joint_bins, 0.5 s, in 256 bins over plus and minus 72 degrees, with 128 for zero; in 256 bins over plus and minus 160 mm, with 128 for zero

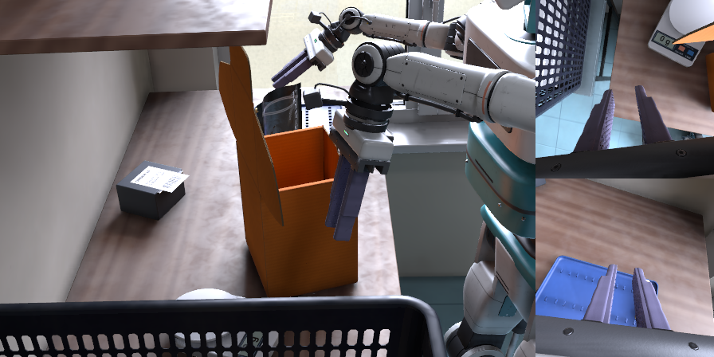R joints 148 124 -131 73 -87 50 -49, 398 -740 123, 78 -11 -61, -8 -99 6, 23. L joints 135 41 -116 110 -74 83 65, 466 212 332, 27 11 -96, 8 -99 -9, 30. Torso joints 400. Base. Camera 693 1160 1045, -11 -84 -54, -98 17 -6

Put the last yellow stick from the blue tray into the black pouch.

150 130 112 99 136 119 114 46 128 128 128 128 128 128 128 60 128 128 128 128
